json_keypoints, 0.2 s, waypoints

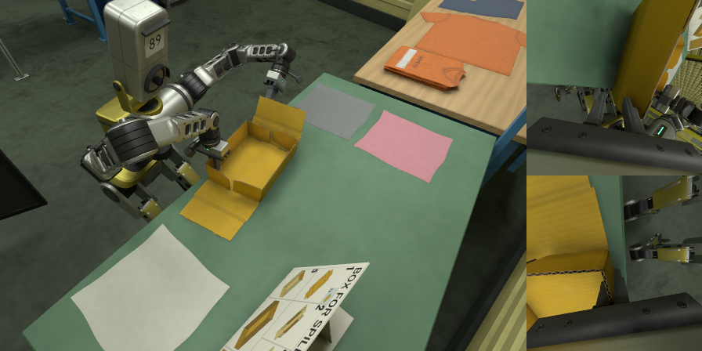R 273 13 839, 4 -1 -100, -100 3 -4, 2. L 320 324 915, 0 -70 -72, 0 -72 70, 29. Base. Camera 729 -552 1622, -28 59 -76, 89 45 2
{"right": {"points": [268.0, 14.1, 959.4, 283.8, 13.0, 839.9, 261.3, 13.7, 839.0]}, "left": {"points": [320.4, 407.7, 1001.2, 319.9, 306.6, 932.0, 319.9, 341.7, 898.0]}, "base": [0.0, 0.0, 0.000]}

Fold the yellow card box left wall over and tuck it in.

{"right": {"points": [268.8, 13.7, 957.4, 283.2, 12.9, 837.8, 260.3, 13.5, 837.2]}, "left": {"points": [329.5, 381.7, 1000.3, 334.3, 280.0, 932.3, 332.6, 314.8, 897.8]}}
